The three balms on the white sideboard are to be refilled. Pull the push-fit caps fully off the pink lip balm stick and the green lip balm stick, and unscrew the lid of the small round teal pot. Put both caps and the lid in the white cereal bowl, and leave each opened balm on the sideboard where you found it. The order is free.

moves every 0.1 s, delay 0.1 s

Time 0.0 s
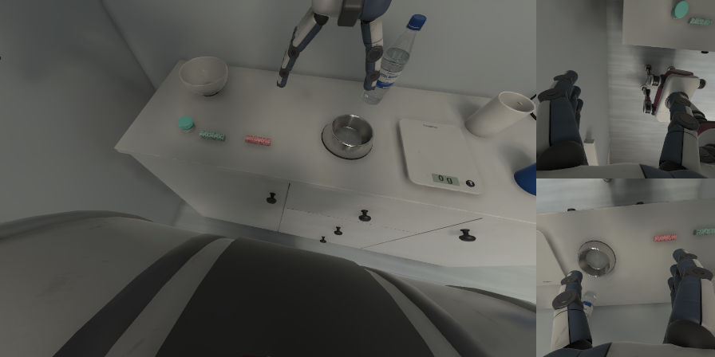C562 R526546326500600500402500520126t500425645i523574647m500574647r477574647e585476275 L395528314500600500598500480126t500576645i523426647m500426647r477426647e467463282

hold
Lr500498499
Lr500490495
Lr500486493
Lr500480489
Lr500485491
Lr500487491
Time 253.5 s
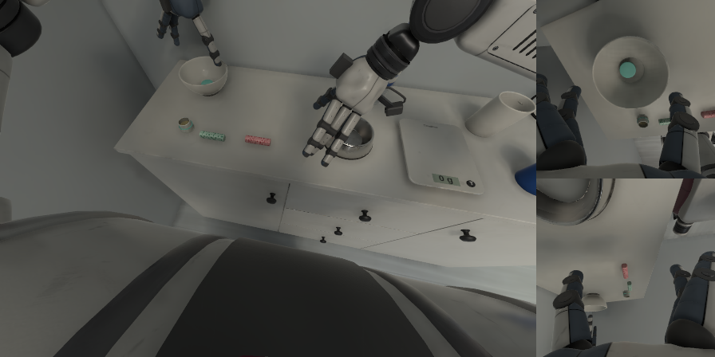C562 R528573325456590504480494402126t500426646i523600632m500573647r477600630e618532277 L449568390493600505585509448126t500575645i523398629m500426647r477397629e412519319

R494502501t500511499m500489499 L508500488501509497500t500489499
R493502501t500509499m500490499 L511499483501512496500t500491499m500509499
R493503501t500507500m500489500 L512500480502514495500t500493499m500510499
R492503502t500506500m500487500 L513500479502515494500t500493500m500510500
R490503502t500506500m500487500 L514500478502516493500t500493500m500511500e482507492
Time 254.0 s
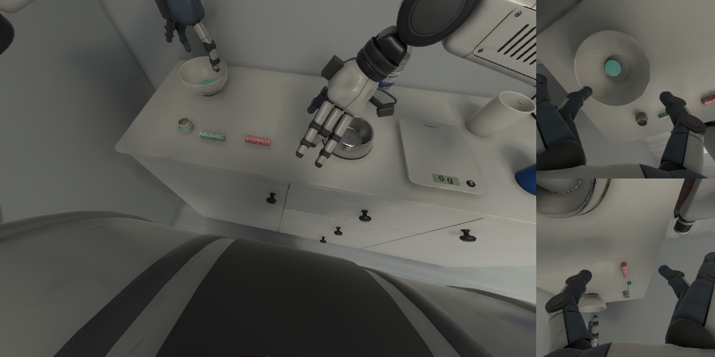C562 R525575325456590504480494402099t500439645i523603629m500556646r477603629e616532279 L454568383500600509575506434100t500561645i523398629m500443647r477397629e404519316

R489504502t500507500m500488500e492504507 L515500478501516493500t500493500m500512500e483508492
R488504502t500508499m500488500 L514501478501516493500t500492500m500511500e485507493
R488505502t500509499m500488500 L514501479502516493500t500492500m500512500e486506493
R488504503t500509500m500488500 L514499478502516494500t500491500m500512500e487505492
R487504502t500509500m500488500 L514500477502516494500t500491500m500512500
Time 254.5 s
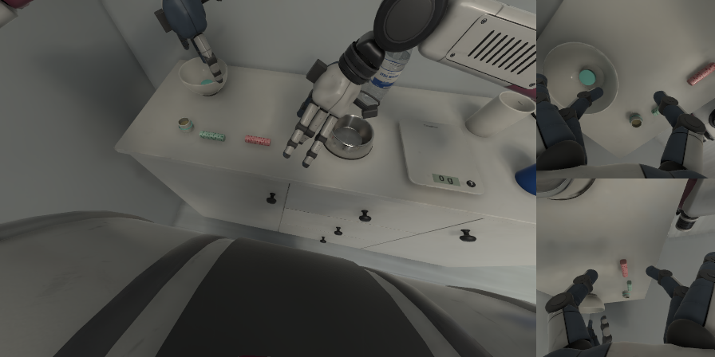C562 R518577327456590504480494402068t500450645i523603629m500536646r477603629e612533283 L463568370516598511550501413072t500550645i523398629m500461647r477397629e395523312

R487505503t500510500m500495500 L514502479501516493500t500491500m500511500
R486506503t500509500m500495500 L513503480501516493500t500491500m500505500
R487505503t500511500 L513503480502516494500t500490500m500504500
R487504502t500512500 L513504479502515494500t500489500
R487504502t500505500e490504507 L514506478501514494500t500488500
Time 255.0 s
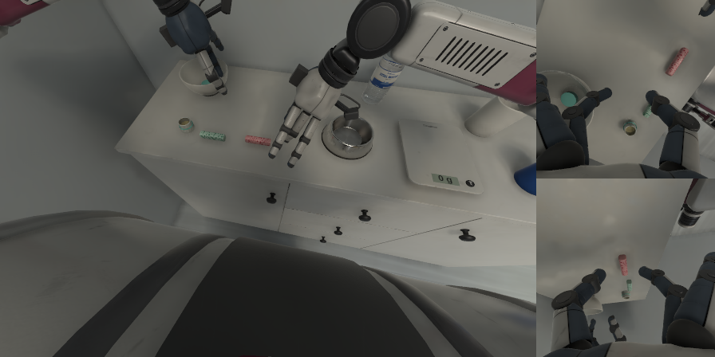C562 R511580329456590504480494402046t500463645i523603629m500527647r477603629e606534287 L471569359530595508522501402048t500538645i523398629m500473647r477397629e390525309

R487504502t500509498i500498502m500484495r500498501e490505507 L516509477501512495500t500491498i500500501m500515496r500501501
R489504503t500503500i500499500m500499500r500499500 L516513476501511496500t500497500i500499500m500501500r500501500
R490503502t500507499m500493498 L516514476501511496500t500494499i500501501m500507498
R490504501t500502501i500501499m500508502r500502499 L516515476501511495500t500499500i500501500m500493501r500499499e498512499
R491504501i500504496 L516517477501511495500t500499500m500495501r500498498e498513499
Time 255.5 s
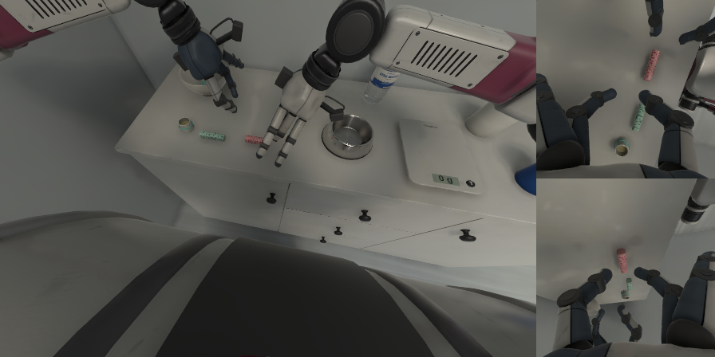C562 R506581329456590504480494402031t500471644i523600632m500520645r477601630e601535290 L478574347538592503502503400032t500529645i523397629m500479646r477400632e387529307

R492503502i500504496 L515516478501510496500i500499499e499511499
R493502502i500504496 L513513480501509496500r500496496
R494502501 L511511483501508497500r500496496
R495503501i500504496 L508510488500506497500
R497501501 L506506492500504498500
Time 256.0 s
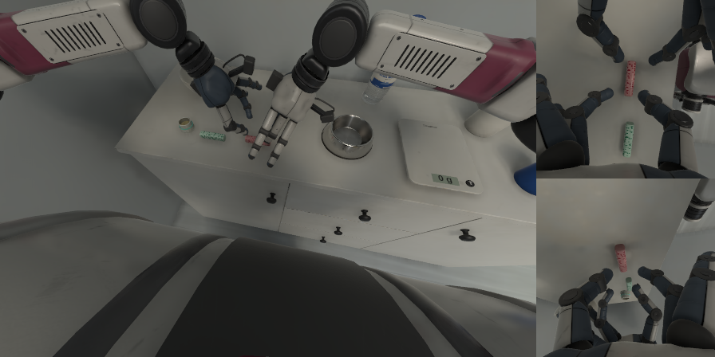C562 R501583330456590504480494402036t500472645i523600632m500526646r477603629e598536292 L487582335545589497483506402035t500528644i523397629m500475647r477401632e387535307

R498500500
L501500499500501500500
hold
hold
R499512501 L498508500
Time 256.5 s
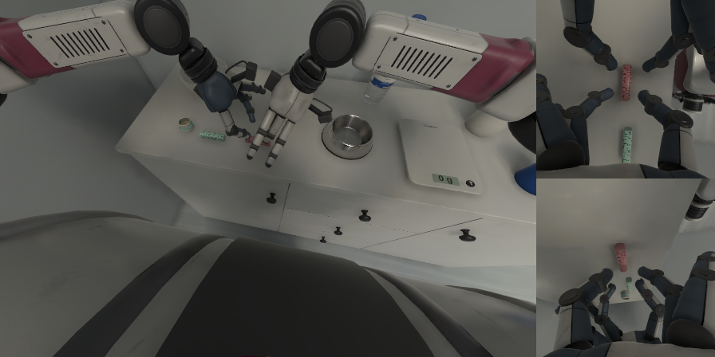C562 R500584330456590504480494402036t500472645i523600632m500526646r477603629e597536293 L488583334546589496480506402035t500528644i523397629m500475647r477401632e387535307

R498523501e498514501 L497517500
R499527501e498517500 L498521501
R499523501 L499518501
R500512500 L499516500
R500505499 L499515500
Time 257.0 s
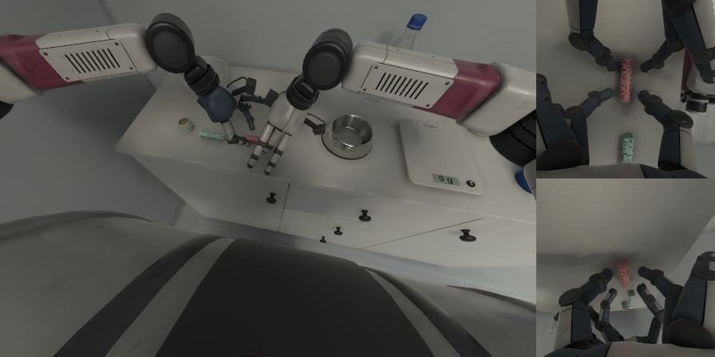C562 R500594331456590504480494402036t500472645i523600632m500526646r477603629e596541293 L487592334546589496480506402035t500528644i523397629m500475647r477401632e386538306

L500509501
hold
L500501500
R500501500t500505500i500503497m500496500 Lt500496500m500505500r500496497
hold
Rt500505500m500496500 Lm500505500
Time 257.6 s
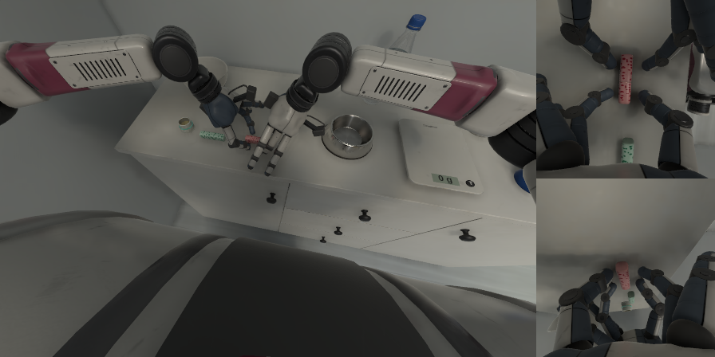C562 R500595331456590504480495402035t500473645i523599632m500525646r477603629e596542293 L487595334546589496480506402034t500527644i523397629m500475647r477400632e387540306

Rt500506500m500496500 Lt500496500m500505500
Rm500496500 Lt500496500m500505500
Rt500506500m500496500 Lt500496500m500505500
Rt500506500m500496500 Lt500496500m500505500
Rt500506500m500496501 Lt500496500m500505500
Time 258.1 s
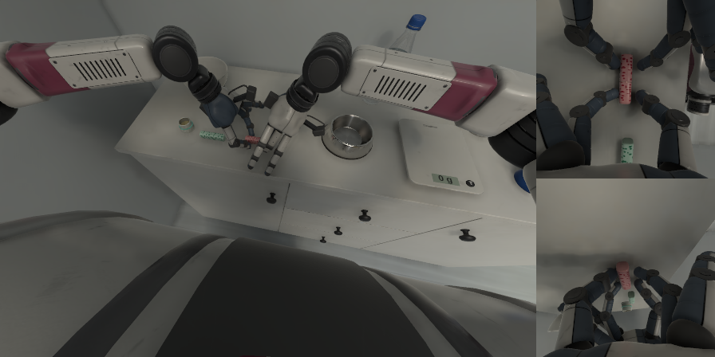C562 R500595331456590504480495402022t500479645i523599633m500519646r477603629e596542292 L487595334546589496480506402022t500523645i523397629m500483647r477397629e387540306

Rt500506500m500496501 Lt500496500m500505500
Rt500506500m500495500 Lt500496500m500505500
Rt500507497i500503497m500489495 Lt500501500m500501499
Rt500520490i500501499m500470483r500497503 Lt500487495i500503503m500520490r500503502
Rt500531481i500498502m500455468r500494505 Lt500474487i500505504m500537475r500506505
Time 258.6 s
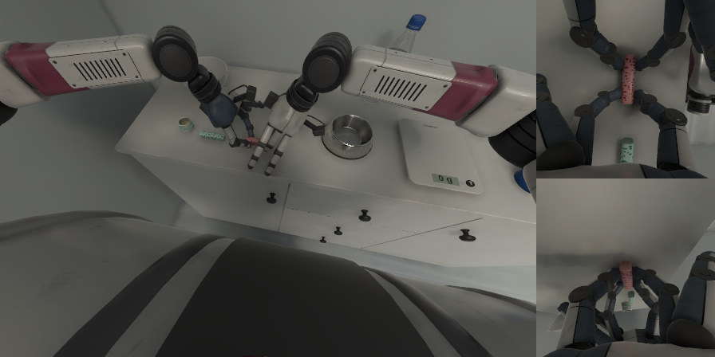C562 R500595331456590504480495402014t500484646i523599633m500516647r477603629e596542292 L487595334546589496480506402015t500520645i523397629m500487647r477397629e387540306

Rt500534478i500496503m500453463r500494505 Lt500466480i500506505m500546463r500506505
Rt500529483i500494505m500457471r500494505 Lt500470484i500506505m500542469r500506505
Rt500523488i500493505m500464478r500494505 Lt500475488i500506505m500536477r500506505
Rt500517492i500493504m500471485r500494505 Lt500481492i500507505m500529484r500507505
Rt500515494i500494504m500474488r500493505 Lt500486495i500507505m500523489r500507504
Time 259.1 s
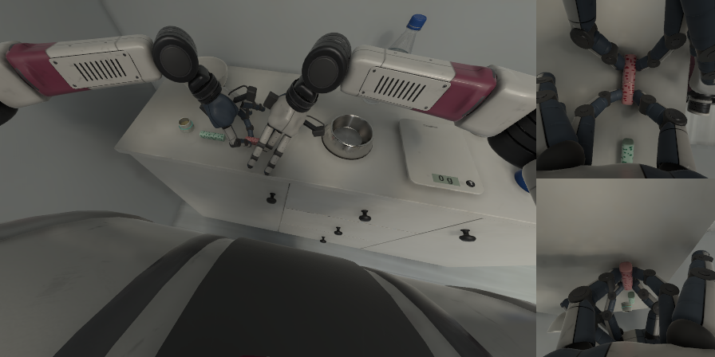C562 R500595331456590504480494402011t500486644i523592638m500515646r477595636e596542292 L487595334546589496480506402011t500518643i523405635m500490645r477405636e387540306

Ri500495503 Li500507504r500507504
Rt500516493i500495503 Lt500485494i500507504m500523488r500507504
Ri500498501 L499500500i500507504r500507504
L496500501i500507504r500507504
Ri500499500r500501499 L493500501
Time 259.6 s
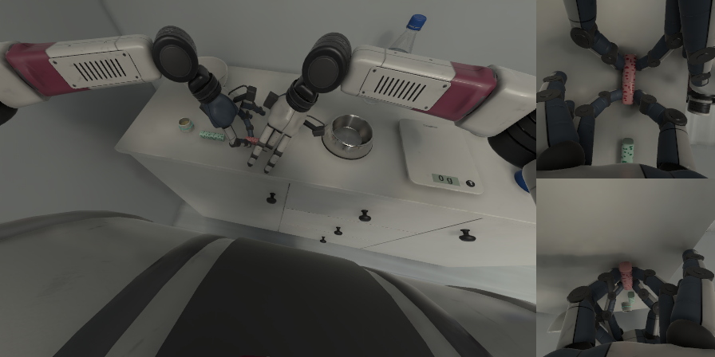C562 R500595331456590504480494402011t500485645i523584643m500515646r477587641e596542292 L487595334546589496480506402012t500519644i523415642m500489646r477416642e387540306

Rt500520490m500469483 L490500502t500481492i500504502m500528484r500503501
Rt500523488i500498501m500465479 L487500503499500501500t500477490m500533480
Rt500526486i500497501m500461475 L486500503t500478490i500502501m500532481r500502501e492502493
R500500500500499500500t500521490i500495502m500467482r500503498 L484500504t500484494i500503501m500524488r500503501e490503491
Rt500516493m500474487 L483494503t500485494i500502501m500523488
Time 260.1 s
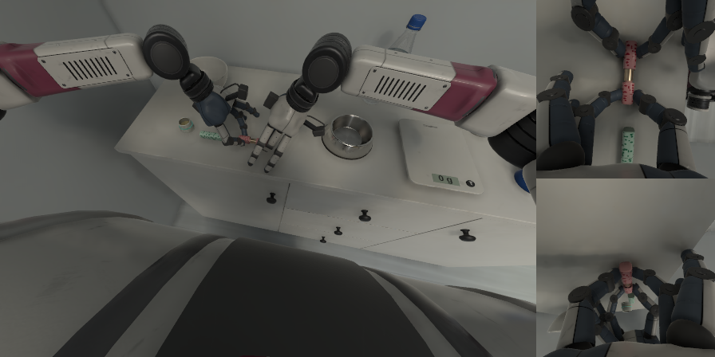C562 R500595331456590504480494402011t500486644i523582643m500514646r477584643e596542292 L482595335546589495480505402011t500518644i523421645m500489646r477421645e383540303

Ri500496502 L485485503t500482492i500501500m500528484r500501500
Rt500508497i500499500m500486495r500502499 L489472504i500501500r500501500
Rt500501500i500501499m500499500r500501500 L491460505t500485494m500523488
Rt500499500i500502499m500501500 L491458513502499501500r500499500
Rt500498500m500502500 L487468526506499502500t500483493i500499500m500526486e501490501
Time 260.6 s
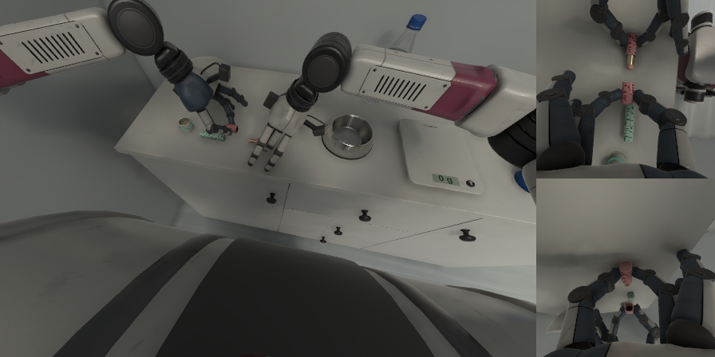C562 R500595331456590504481494402013t500485645i523578645m500516647r477585643e596542292 L474583337546589496480505402012t500518644i523424646m500489646r477424645e379535300

Rt500496499m500503499r500499500 L484481538509499502500t500484493r500499500e502496502
Rt500491499i500507497m500507499r500505497 L482492546511499502500t500483493e503498503
Rt500490500i500513493r500512492 L482497550512499503500t500480491m500531482e504498504
Rt500490500i500514492 L481499550512498503500t500476489m500535478e505499505
R500494500t500490500i500513491m500504500 L481499549512498503500t500473486m500539473e505500505
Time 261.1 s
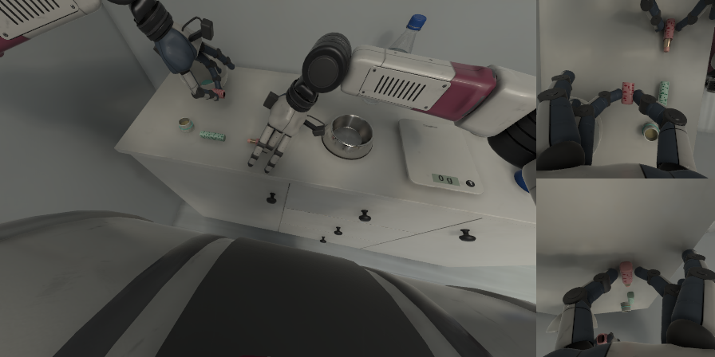C562 R500595331456590504481494402026t500478644i523586641m500522646r477589640e596542292 L466574358542590511481520404011t500518644i523422645m500489646r477423645e380532301

R500483500t500492500i500509493r500505496 L481500549512498503500t500470484m500542469e506501506
R493475501t500498501r500505496 L482499549513498503500t500467481m500545464e508501507
R480473503t500502500i500504497 L481500549513498503500t500468481
R466480504r500504497 L483500544511499503500
R458491505t500502500i500504496r500504496e463495514 L486501535509499502500
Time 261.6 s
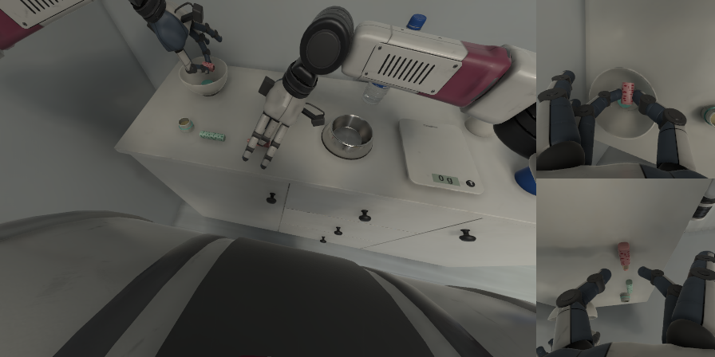C562 R496585331456590504481494402038t500470645i523598634m500526646r477598633e593537294 L455573384537588531483539410010t500517644i523423646m500489646r477423645e384532305

R456499505i500503497e460501513 L492501522506499502500
R456501505r500504496e459501511 L496501509503499501500
R461500504r500503498e464499508 L499500502t500471484m500544467
R469500503501501500500i500501499e471499505 Lt500476488i500502501m500538475r500503501
R481501502r500504497 Lt500481492i500504501m500531482r500505502
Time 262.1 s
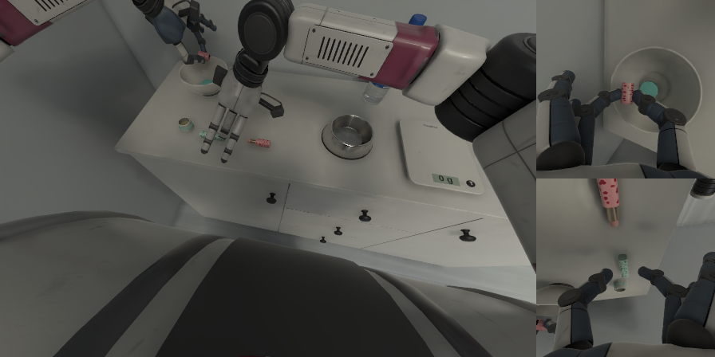C562 R473583334456590503481494402036t500472645i523602630m500526646r477599632e572535301 L451573395534585539483547413010t500517643i523423646m500489646r477423645e387532306

R492500501r500502498 Lt500487495i500503501m500524488
Li500501500r500501500
Rr500501499 Lt500486494i500498499r500498499
hold
L500505500
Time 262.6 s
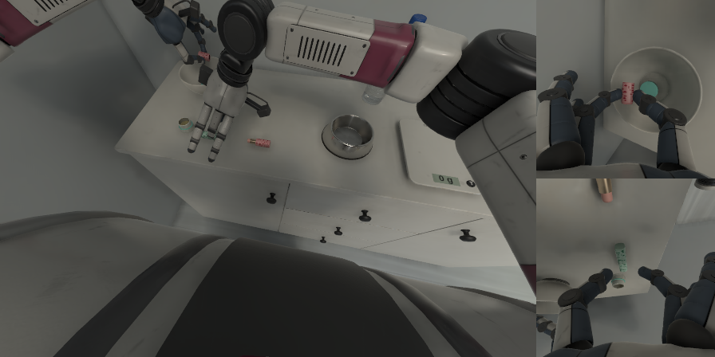C562 R468583334456590504480495402036t500472645i523602629m500526646r477601631e567535301 L451573395534585539483547413012t500518644i523425646m500489646r477426646e386532306

L500514500t500485494i500498499r500498499
L500521500
L500523500
L500522500
R500500500 L500521500
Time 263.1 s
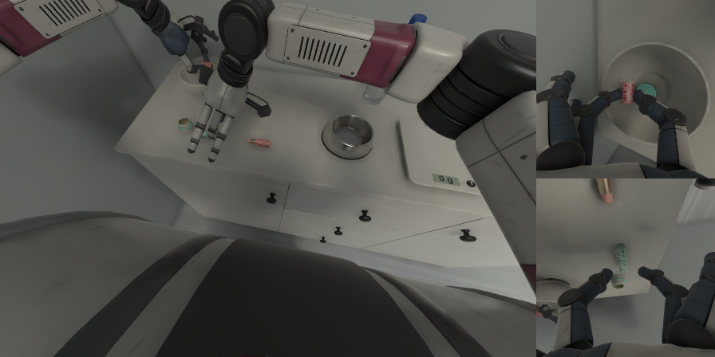C562 R468583334456590504480495402036t500472645i523602629m500526646r477601630e567535301 L451580395534585539483547413012t500519644i523423645m500489646r477423645e386534306

L500515500t500492498m500512495e500509499
L500507500t500499500m500501500
Lt500501500m500499500
L500500500t500502500m500498500
Lt500504499m500497499
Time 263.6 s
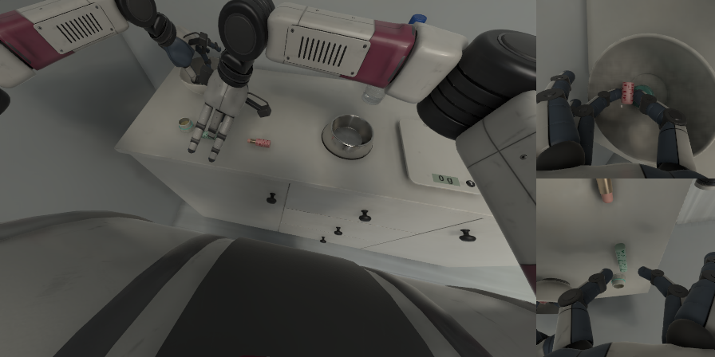C562 R468583334456590504480495402036t500472645i523602629m500526646r477601630e567535301 L451587395534585539483547413015t500520645i523423645m500487647r477423645e386537306

Lt500505500i500493497m500492500r500493497
Lt500505500i500484491r500486493
Lt500502500i500483491r500482490
Lt500499501i500484490r500484490
Li500489492r500488491
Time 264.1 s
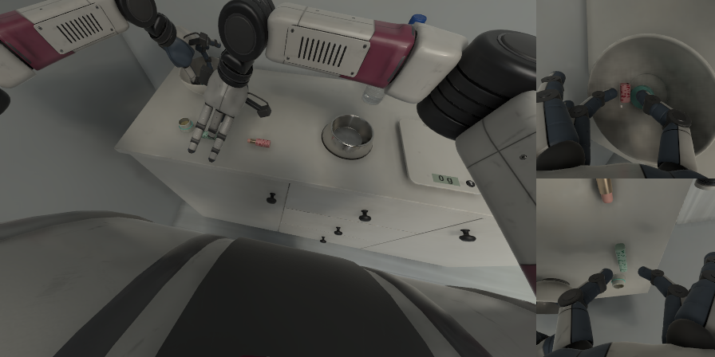C562 R468583334456590504480495402036t500472645i523602629m500526646r477601630e567535301 L451587395534585539483547413028t500525644i523410638m500480647r477411639e386537306

Li500494494r500492494
Lt500499500
Li500497497r500496496
L500493500i500498498r500498498
L500481500
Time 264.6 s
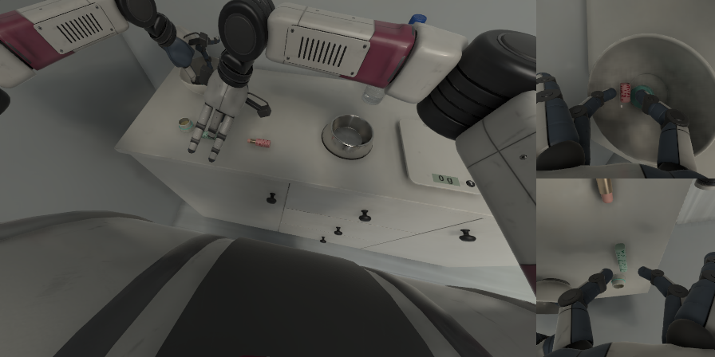C562 R468583334456590504480495402036t500472645i523602629m500526646r477601630e567535301 L451587395534585539483547413027t500523645i523402633m500479647r477399630e386537306

L500470497t500505500m500495500
L501463492498500500500i500498498
L502469481494501499500t500504500i500495495
L503485466490502497500e490496492
L503496456488502497500e486501488
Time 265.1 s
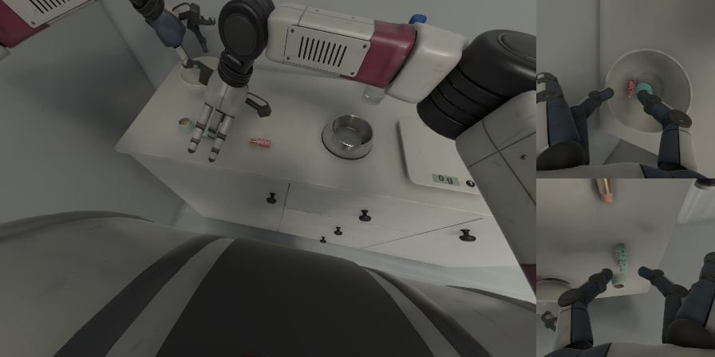C562 R468583334456590504480495402036t500472645i523602629m500526646r477601630e567535301 L451572391535586536483544412035t500527645i523403634m500474647r477398629e385531305

L502500453486502497500e486501487
L503501452486502497500e487500487
L503505452485502496500e487502487
L504509453486502497500e487503487
L504515454489502498500e486505485
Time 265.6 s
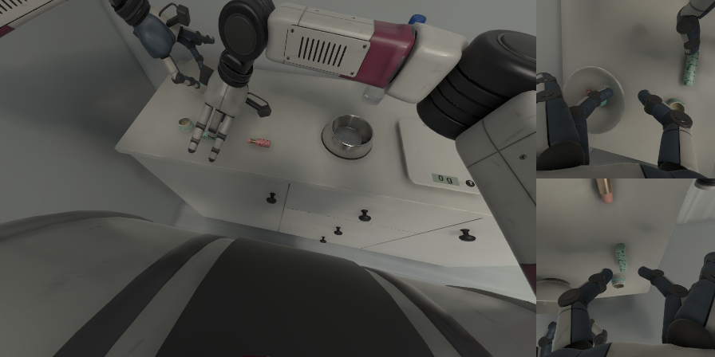C562 R468583334456590504480495402036t500472645i523602629m500526646r477601630e567535301 L453572366541590514482523404036t500528645i523402633m500474647r477398629e377532298

L503518456491501498500
L502520458492501498500
L502520463493501498500
L503517471494501498500
L502510481496501499500
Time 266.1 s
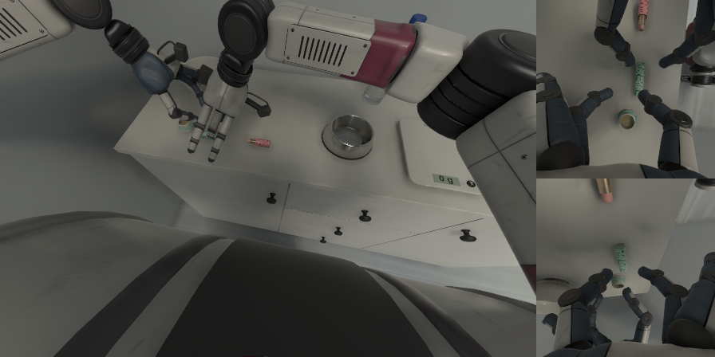C562 R468583334456590504480495402036t500472645i523602629m500526646r477601630e567535301 L455581342545589499481509402036t500528645i523402633m500474647r477398629e370533289

L501504492
L500501498
hold
hold
R498512501 L498512501
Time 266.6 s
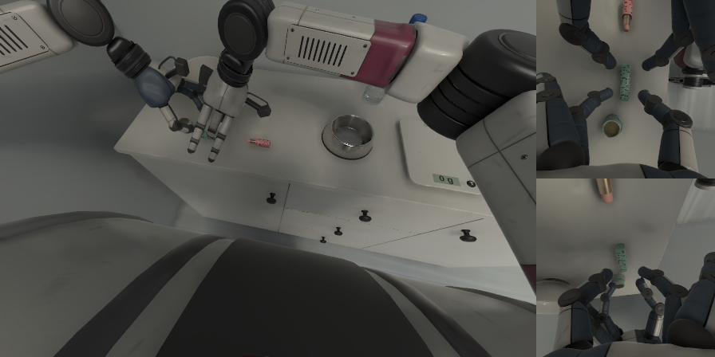C562 R468583334456590504480495402036t500472645i523602629m500526646r477601630e567535301 L455583337545589496480506402036t500528645i523402633m500474647r477398629e369534287

R496524501500499500500 L497524501500499500500
R497527501 L497528501
R499523500e499514498 L498522500
R500513500 L499513499500500500500e500506499
hold
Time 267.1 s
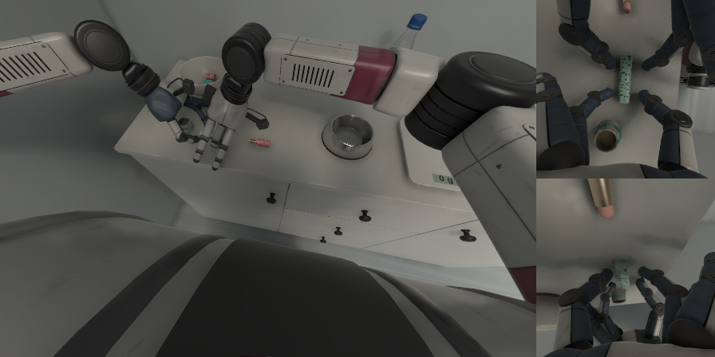C562 R467594334456590504481495402036t500472645i523602629m500526646r477601630e566540301 L454594337545589496481505402036t500528645i523402633m500474647r477398629e369536287

hold
Rt500503500m500497500r500501499 Lt500496500m500505500
Rt500504500m500496500 Lt500495500m500506500
Rm500496500
Rt500504500m500496500 Lt500495500m500506500
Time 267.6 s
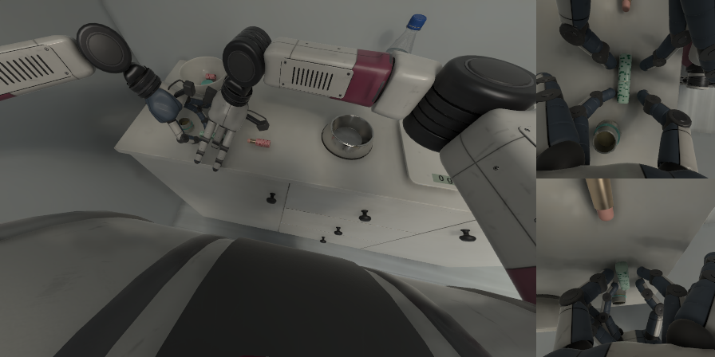C562 R467595335456590504481495402031t500474645i523602629m500523646r477601631e566541301 L454595337546589496481505402030t500525645i523402633m500478647r477398629e369537287

Rt500504500m500496500 Lt500495500m500506500
Rt500504500m500496500 Lt500495500m500506500
Rt500504500m500496500 Lt500495500m500506500
Rt500504500m500496500 Lt500495500m500506500
Rt500504500m500496500 Lt500495500m500506500
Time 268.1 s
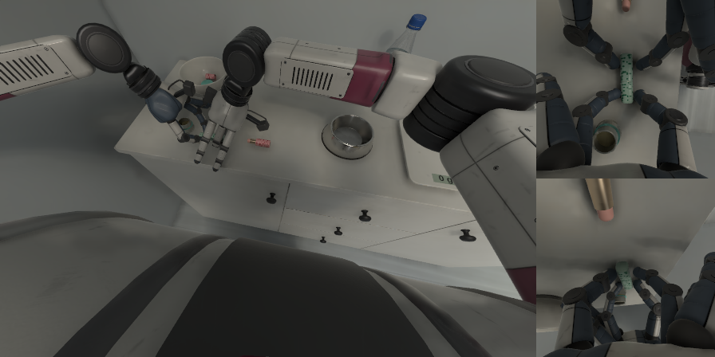C562 R467595335456590504481495402021t500479645i523602629m500518646r477601631e566541301 L454595337546589495481505402017t500521645i523402633m500486647r477398629e369537287

Rt500504500m500496500 Lt500499500m500502499
Rt500504500m500496500 Lt500486494i500497497m500521489r500503502
Rt500499500m500499500 Lt500473486i500499500m500538474r500506505
Rt500512495i500497502m500481491r500500499 Lt500464479i500503502m500547462r500506505
Rt500525488i500495504m500463478r500498502 Lt500466480i500505504r500506505
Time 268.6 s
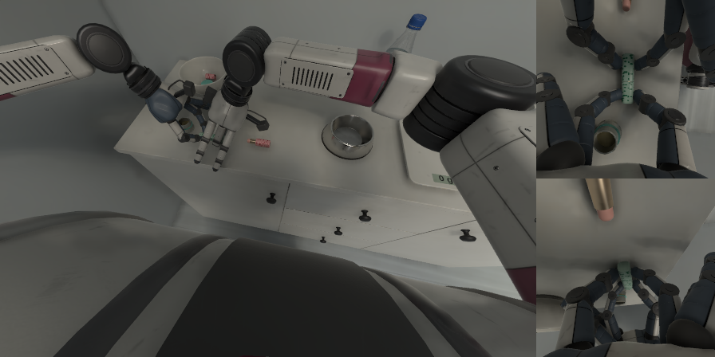C562 R467594334456590504481495402015t500482645i523602629m500515647r477601631e566541301 L454595337545589496481505402012t500518644i523403634m500489646r477400631e369537287

Rt500529484i500494505m500459471r500495504 Lt500471484i500506505m500541470r500506505
Rt500523488i500494505m500466479r500493505 Lt500477489i500507505m500535478r500507505
Rt500517492i500494505m500474486r500492506 Lt500483493i500507504m500528485r500507504
Rt500514494i500493505m500478489r500493505 Lt500485494m500525487r500507504
Ri500493504r500493504 Li500505503r500507504
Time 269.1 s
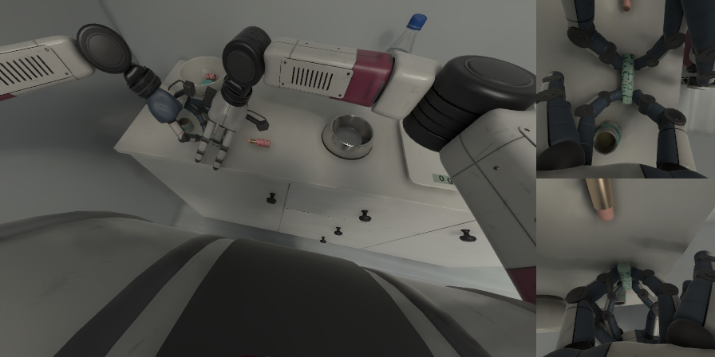C562 R467595334456590504481495402011t500484644i523594636m500513646r477592638e566541301 L454595337546589496481505402011t500518644i523412641m500489646r477411639e369537287

R500499500i500493504r500497502 L500499500i500506503r500507504
R500495500i500493504r500497502 L500495500r500507504
R500489500i500494504r500496502 L500490500
R500484500i500494503r500498501 L500484500i500503501m500525487r500504502
R500482500i500493503r500499500 L500482500i500503501
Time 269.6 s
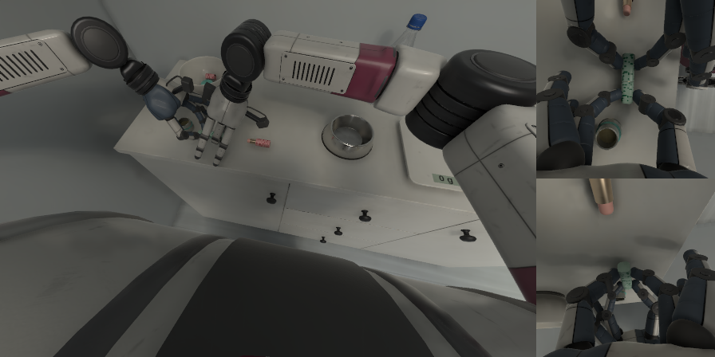C562 R467591334456590504481495402012t500484644i523584642m500513646r477584643e566539301 L454592337546589496481505402012t500518644i523419644m500489646r477420644e369537287

R500485500r500498501 L499485500
R500490500 L498490501
R500495500i500499501r500497502 L495495501
Rt500516493m500475487 L492499502t500482492m500527485
Rt500520491m500470483r500499500 L489500503t500479490m500532481
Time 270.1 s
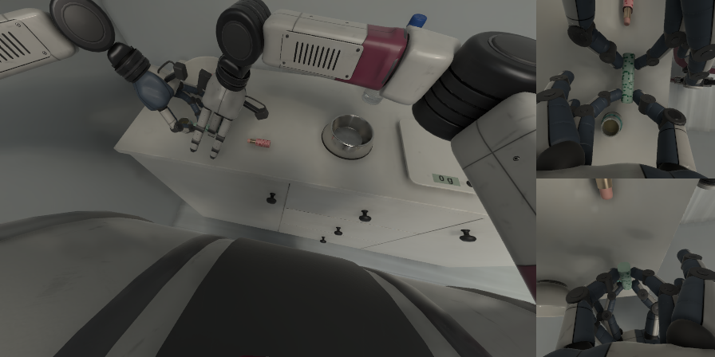C562 R467585334456590504481495402012t500483644i523578645m500513646r477582644e565535301 L453586337546589496480506402012t500518644i523422645m500489646r477422645e368535286

Rt500523489m500466479r500501499 L485500503t500476488m500536477
Ri500499500m500467480r500500499 L485499503i500501501r500501500
Rt500516493i500497501m500474487r500497501 L483498503t500482493i500503502m500528485r500503501
Rt500514494i500498501m500477489r500496502 L483492504t500485494i500502501m500525487
R500502500r500496502 L486483505r500501500
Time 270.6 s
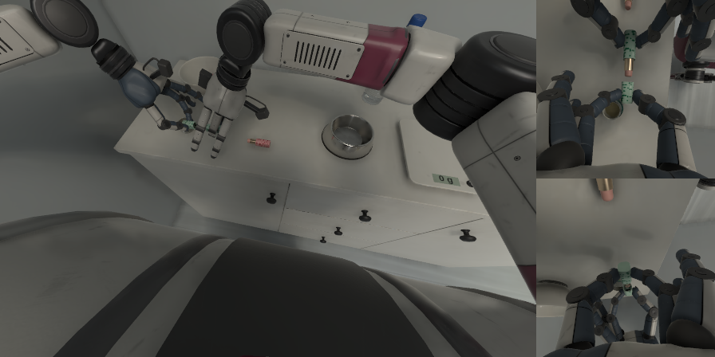C562 R467585334456590504481495402011t500484644i523576645m500513646r477580644e566535301 L445585339546589496481505402011t500518644i523423646m500489646r477423646e366534283

R500511500i500501500e500510499 L492475513501500501500i500500499r500499500
R500520500 L497473523504500501500
R500522500 L504482535508499502500e511499518
R500517500t500511496m500482492 L508491544512498503500
R500509500t500504499m500494498 L510497548513498503500t500483493i500499500m500527485
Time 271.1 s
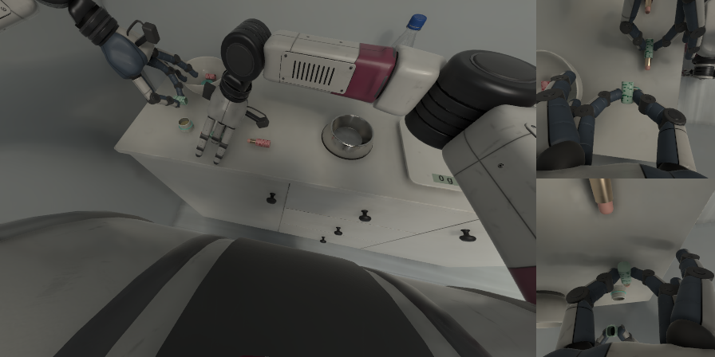C562 R467593334456590504481495402012t500484644i523577646m500513646r477577646e566539301 L443574351544590504481513403012t500518644i523424645m500489646r477423646e368532286

Rt500499500m500501500 L510498550514498503500t500479490m500532481r500500499
R500500500t500498500m500502500 L510500550514498504500t500476488i500499500m500536477
Rt500497500m500503500 L510500551514498504500t500473486m500540472e521502523
Rt500496500m500503500 L510500550513498503500t500470483m500544467e521504521
Rt500493500i500512494m500507500r500513493 L509499547513498503500t500467481m500547462e521503520
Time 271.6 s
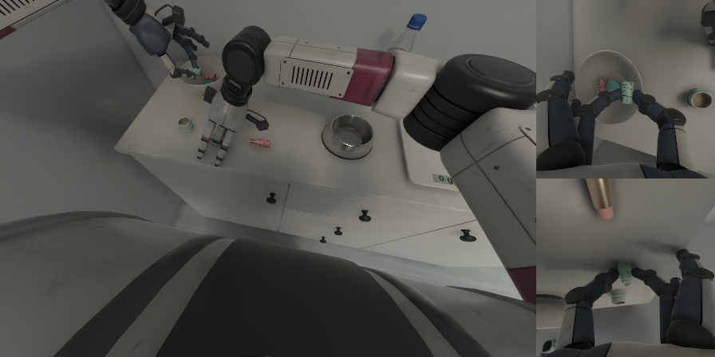C562 R467594334456590504481495402018t500481644i523577645m500516646r477577646e566541301 L448573379538589526483534408011t500517644i523422645m500489646r477423645e378532299

Rt500495500i500513493r500517490 L508500539511499503500
R500498500i500520487r500517490 L506500529508499502500t500468481
R500488500t500496500i500515489m500505500r500513491 L503500516505499501500
R502477499i500511491r500510493 Lt500470483m500545465r500500501
R508468496i500506495r500507494e510485500 Lt500475488i500503501m500539474r500503502
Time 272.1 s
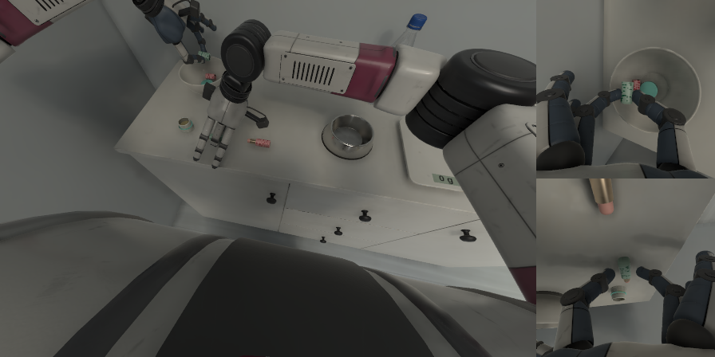C562 R467591334456590504481495402032t500475645i523598633m500524646r477597634e566539301 L451573394534586539483546413010t500517643i523422645m500489646r477423645e387532307

R516465492e518485498 Lt500481492i500506502m500532481r500506502
R526467488e527485496 Lt500486495i500504502m500525487r500504502
R532470486 Li500500501r500501500
R534474484 Lt500485494i500498499r500497499
R535475484499500500500
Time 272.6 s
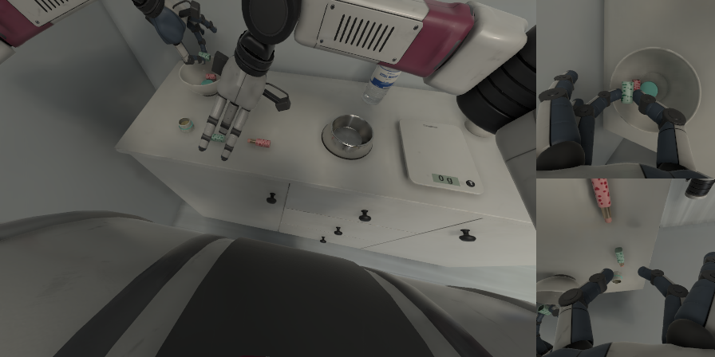C562 R479574329456590505480495402035t500473645i523602629m500526646r477602629e577531300 L451573395534585539483547413012t500518644i523425647m500489646r477427647e387532307

R535476484e533491489 Li500498499r500497499
R532477485e530494488
R526482488
R520486491
R511493495
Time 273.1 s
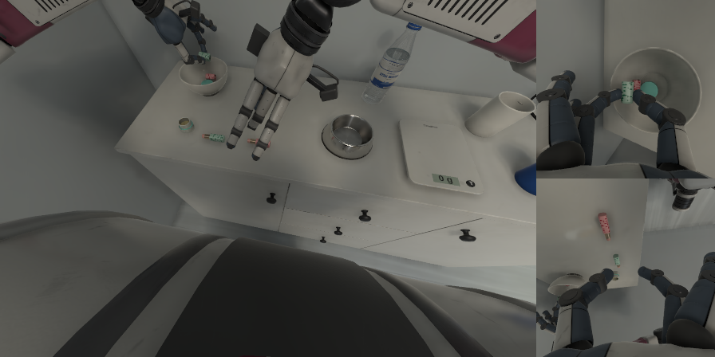C562 R496562322456590504480495402035t500473645i523602629m500526646r477602629e594525294 L451573395534585539483547413012t500518644i523423645m500489646r477423646e387532307

hold
hold
hold
L504506494
L507514488
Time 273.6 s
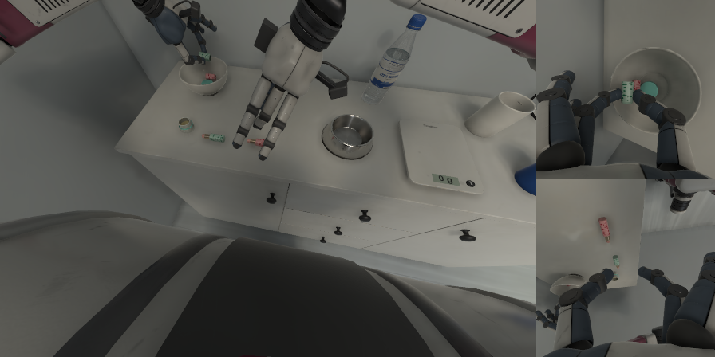C562 R498561321456590504480495402035t500473645i523602629m500526646r477602629e597524292 L451573394534585539483547413012t500518644i523423645m500489646r477423646e387532307

L505521491
L502525497
R500500500 L500525500
L500522500t500488495m500519491e499511499
L500513500t500496499m500507498
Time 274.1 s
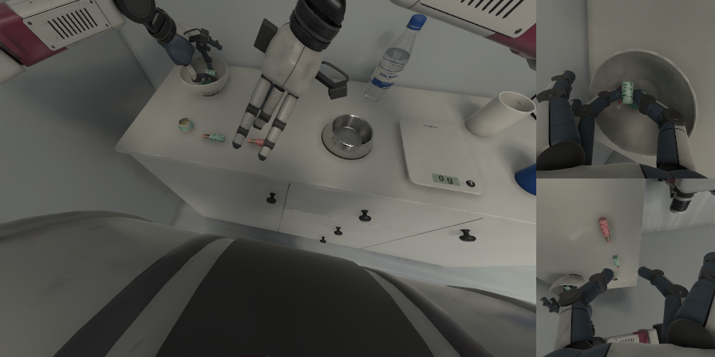C562 R497561321456590504480494402035t500473645i523602629m500526646r477602629e596524292 L453585391534586539483547413012t500518644i523423645m500489646r477423646e385535305

Lt500501500m500499500
L500499500t500502500m500498500
Lt500503500m500497500
Lt500504500m500497500
Lt500505500i500488494m500493499r500487493
